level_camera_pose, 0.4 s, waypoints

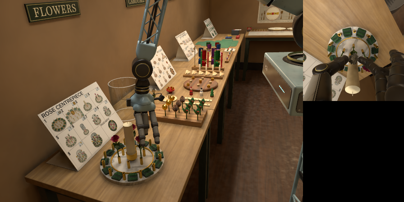R -82 533 888, -9 100 -4, 34 0 -94, 26, tips 0 -26 175, 30 108 169, 0 24 178, -30 107 169. Camera 692, -3 41 91, 100 7 0
R480633472491600496534500406026t500500500i500500500m500500500r500500500

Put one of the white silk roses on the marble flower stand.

R480633472491600496534500406028t500499500i500501499m500501500
